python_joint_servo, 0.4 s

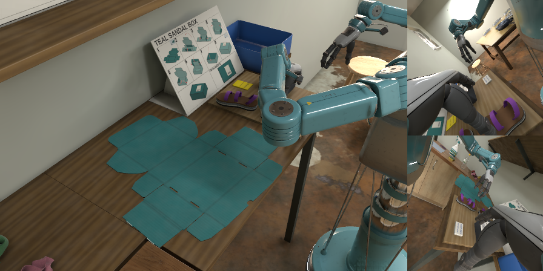R joints 64 53 -55 123 90 -63 -16, 401 -115 144, 3 13 -99, 23 96 14, 96, tips 15 -12 123, 21 106 124, 4 106 125. L joints 73 66 -66 121 104 -56 -29, 401 171 145, 3 -14 -99, -22 96 -14, 96, tips 15 12 123, 21 -106 124, 4 -106 125. Torso joints 340. Base. Camera -233 1148 853, 58 -53 -62, -68 -74 -1
right.servo_j([1.122, 0.931, -0.966, 2.138, 1.576, -1.102, -0.274])
right.gripper.move(0.096)
right.move_thumb(0.015, -0.012, 0.123)
right.move_index(0.021, 0.106, 0.124)
right.move_middle(0.004, 0.106, 0.125)
left.servo_j([1.269, 1.151, -1.150, 2.111, 1.818, -0.986, -0.513])
left.gripper.move(0.096)
left.move_thumb(0.015, 0.012, 0.123)
left.move_index(0.021, -0.106, 0.124)
left.move_middle(0.004, -0.106, 0.125)
torso.move(0.340)
base.move(0.000, 0.000, 0.000)

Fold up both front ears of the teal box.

right.servo_j([1.122, 0.930, -0.966, 2.137, 1.576, -1.102, -0.275])
left.servo_j([1.269, 1.150, -1.150, 2.109, 1.818, -0.986, -0.514])
base.move(-0.017, 0.113, 0.021)
